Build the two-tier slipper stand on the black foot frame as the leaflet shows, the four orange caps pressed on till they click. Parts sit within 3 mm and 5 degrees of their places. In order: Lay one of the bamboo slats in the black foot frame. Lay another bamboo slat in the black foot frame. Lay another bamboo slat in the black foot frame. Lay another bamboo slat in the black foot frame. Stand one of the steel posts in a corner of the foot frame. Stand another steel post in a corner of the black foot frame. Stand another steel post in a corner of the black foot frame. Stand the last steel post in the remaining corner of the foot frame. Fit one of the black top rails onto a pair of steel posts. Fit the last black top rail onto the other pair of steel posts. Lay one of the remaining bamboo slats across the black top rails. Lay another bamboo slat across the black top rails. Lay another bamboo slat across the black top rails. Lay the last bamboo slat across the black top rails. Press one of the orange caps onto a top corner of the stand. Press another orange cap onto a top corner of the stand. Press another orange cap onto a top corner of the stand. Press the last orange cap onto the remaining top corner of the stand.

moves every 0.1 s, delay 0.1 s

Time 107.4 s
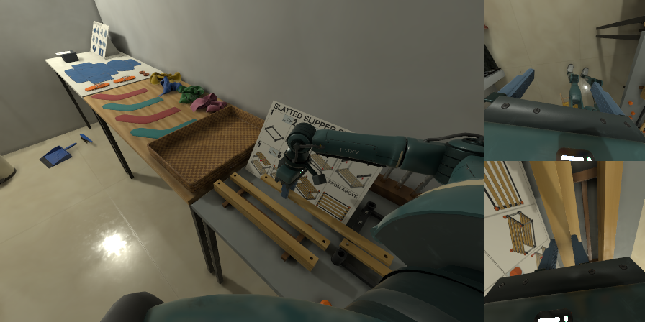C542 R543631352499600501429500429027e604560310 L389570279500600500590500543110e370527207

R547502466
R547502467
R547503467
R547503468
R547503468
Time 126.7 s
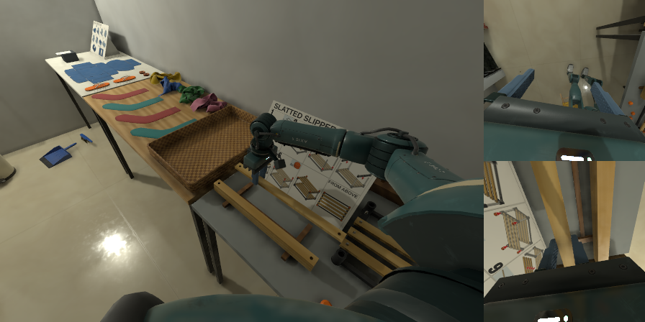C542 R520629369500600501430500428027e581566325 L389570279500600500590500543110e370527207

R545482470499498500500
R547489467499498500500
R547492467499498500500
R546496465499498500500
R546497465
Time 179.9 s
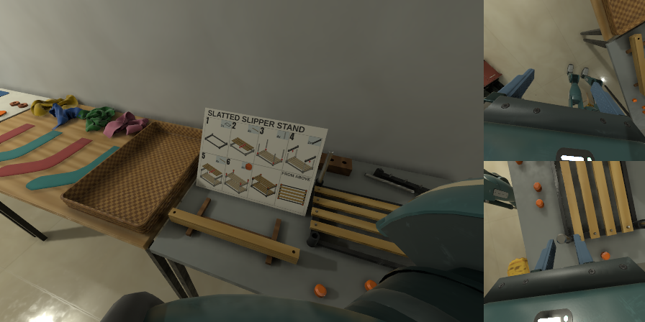C542 R647613293455588516533499594036e624518249 L389570279500600500590500543110e370527207

R510479496499502500492
R507485497497504499500
R506488495493506498500
R510489492489507495500e496487507
R515489490487508494500
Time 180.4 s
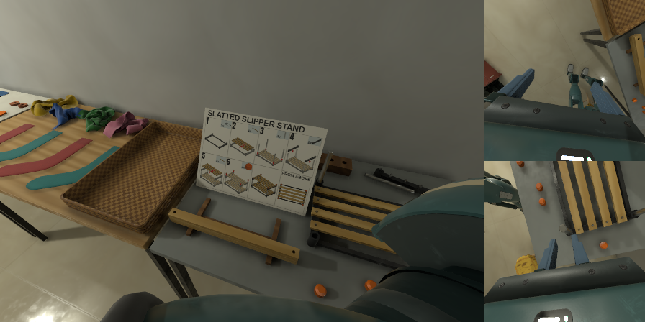C542 R652604290460591511540507591028e622512250 L389570279500600500590500543110e370527207

R519490490486508493500
R518492491488507494500
R514494493491506495500
R508496495495504496500
hold
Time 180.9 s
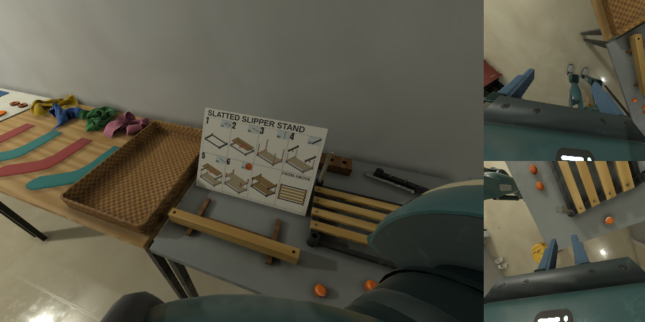C542 R660600286470595498552518583028e620508256 L389569279500600500590500543110e370527207

R501500499
hold
hold
B500499503
B498498510
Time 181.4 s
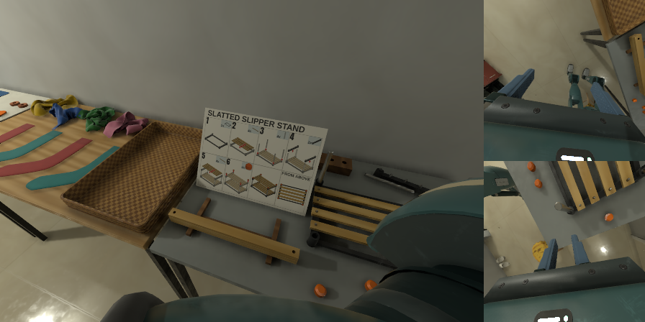C542 R660600286470595498552518583028e620508256 L389569279500600500590500543110e370527207

B496495522
B494493534
B492490546
B490488555
B488485564
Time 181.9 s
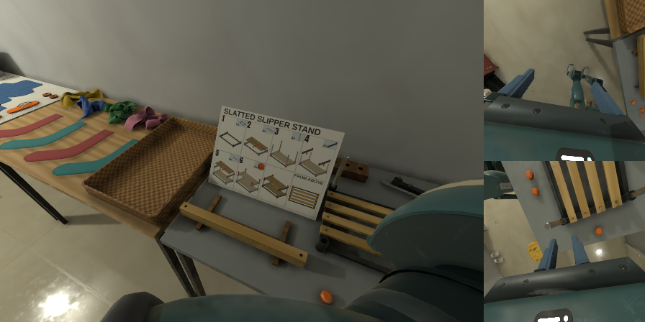C542 R660600286470595498552518583028e620508256 L389570279500600500590500543110e370527207

B488484571
B487483577
B487482580
B486481582
B486481581
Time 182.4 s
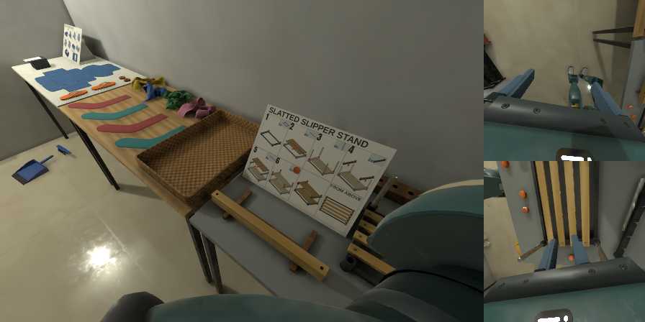C542 R660600286470595498552518583028e620508256 L389570279500600500590500543110e370527207

B486482579
B487483576
B488485571
B489486564
B491488555
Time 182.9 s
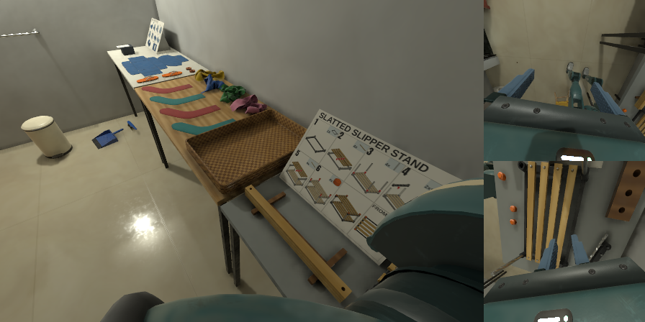C542 R660600286470595498552518583028e620508256 L389569279500600500590500543110e370527207

B492490546
B494492535
B496495523
B498498511
hold
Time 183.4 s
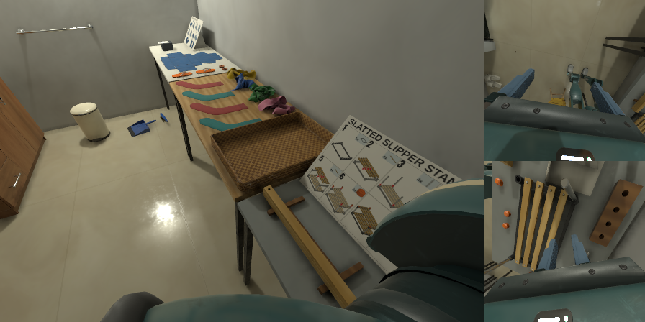C542 R660600286470595498552518583028e620508256 L389569279500600500590500543110e370527207

hold
hold
hold
hold
R500503500e500504500 L500504500e500504500
R500511500e500511500 L500511500e500511500
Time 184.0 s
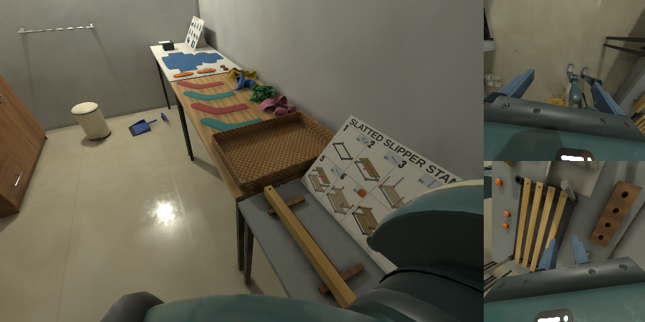C542 R660600286470595498552518583028e620508256 L389570279500600500590500543110e370527207

R500519500e500519500 L500519500e500519500
R500526500e501524501 L500525500e500523500
R500528500e501525501 L500528500e500524499
R500525500e501524501 L500526500e500523499
R500523500e500523500 L500523500e500523500
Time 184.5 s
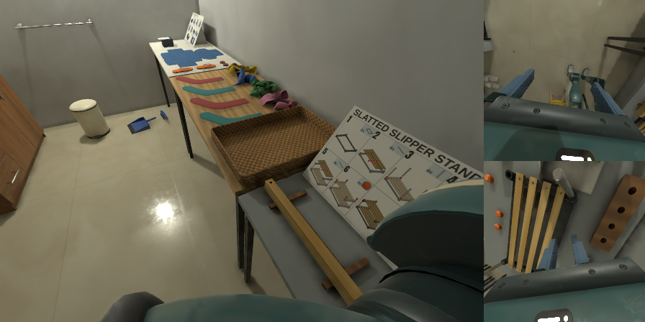C542 R660602286470595498552518583028e621509257 L389571279500600500590500543110e370527207

R500521500e499522499 L500520500e500523500
R500515500e498519498 L500515500e500521501
R500507500 L500507500
hold
hold
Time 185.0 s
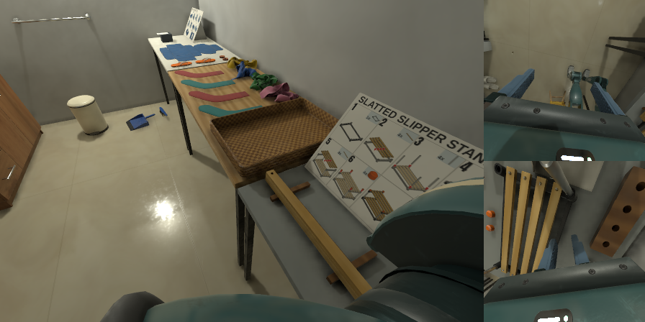C542 R660600286470595498552518583028e620508256 L389569279500600500590500543110e370526207

hold
hold
hold
R500500500e501503495
Re502506489
Re503507487
